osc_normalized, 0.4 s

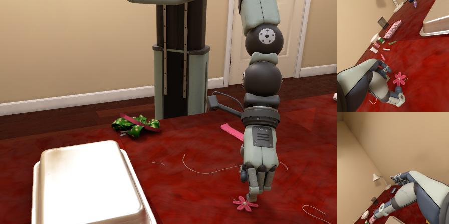R 489 -80 429, 51 86 -7, 86 -51 8, 81, tips 13 -10 103, 18 89 104, 3 90 105, -11 90 102. L 606 431 23, 7 -9 -99, -92 -39 -3, 28, tips 13 -11 91, 13 -67 91, 5 -36 62, -8 -34 55. Camera 1124 526 395, -83 -39 -40, -43 90 0

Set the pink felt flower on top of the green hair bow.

[0.001, 0.002, -0.001, 0.000, 0.000, 0.000, -1.00, 0.000, 0.000, 0.000, 0.000, 0.000, 0.000, 0.000, 0.000, 0.000, 0.000, 0.000, 0.000, 0.032, -0.014, -0.073, 0.007, 0.003, -0.386, 0.32, 0.000, 0.000, 0.000, 0.000, 0.000, 0.000, 0.000, 0.000, 0.000, 0.000, 0.000, 0.000]
